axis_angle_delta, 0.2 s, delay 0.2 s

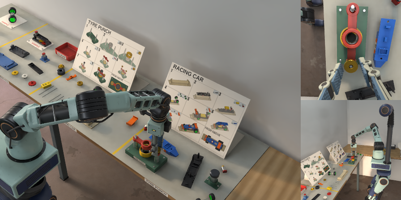R 427 -343 112, 0 0 -100, 97 23 0, 41. Base. Camera -517 -988 1414, 60 44 -67, 60 -80 2

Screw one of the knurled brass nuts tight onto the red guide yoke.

position: 0.0 0.1 -0.1; rotation: -0.01 -0.01 1.00 51.3
base: 0.0 0.0 0.0
